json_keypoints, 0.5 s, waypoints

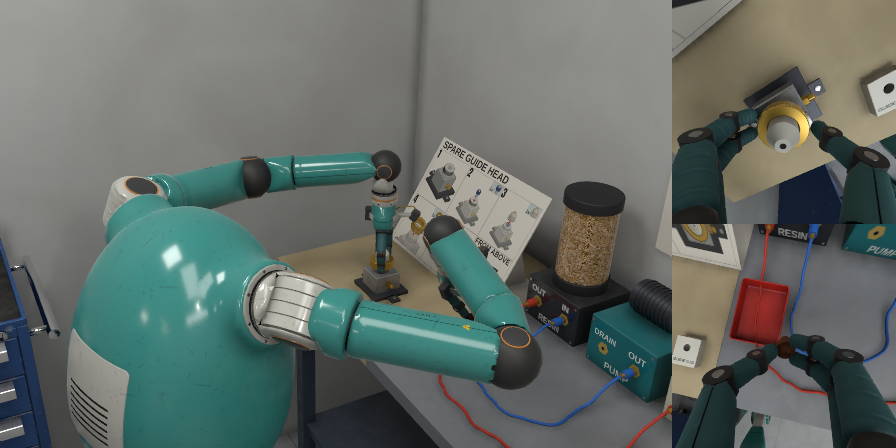R 450 -269 992, 42 -2 -91, -4 -100 1, 11, tips 0 -15 145, 12 14 146, -12 13 146. L 562 63 941, 1 0 -100, -78 -62 0, 59, tips 0 39 146, 12 -37 147, -12 -37 147. Base. Camera -679 -1024 1868, 63 63 -45, 71 -70 1
{"right": {"points": [399.2, -266.6, 1101.0, 450.7, -253.6, 992.2, 449.6, -284.8, 992.5], "thumb": [0.0, -15.1, 145.0], "index": [11.5, 13.7, 145.7], "middle": [-11.5, 12.7, 145.9]}, "left": {"points": [561.2, 63.7, 1061.4, 531.2, 38.6, 941.3, 592.9, 87.9, 941.5], "thumb": [0.0, 38.7, 145.7], "index": [11.5, -37.4, 146.6], "middle": [-11.5, -37.4, 146.7]}, "base": [0.0, 0.0, 0.000]}

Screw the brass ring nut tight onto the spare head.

{"right": {"points": [399.1, -266.7, 1101.1, 450.4, -259.3, 992.4, 449.7, -279.3, 992.5], "thumb": [0.0, 2.0, 137.7], "index": [11.5, -3.1, 137.9], "middle": [-11.5, 1.6, 141.7]}, "left": {"points": [561.0, 63.2, 1061.2, 547.9, 33.9, 941.1, 575.6, 92.7, 941.3], "thumb": [0.0, 32.1, 145.8], "index": [11.5, -29.3, 146.7], "middle": [-11.5, -31.0, 146.8]}, "base": [-0.2, -0.1, 0.000]}
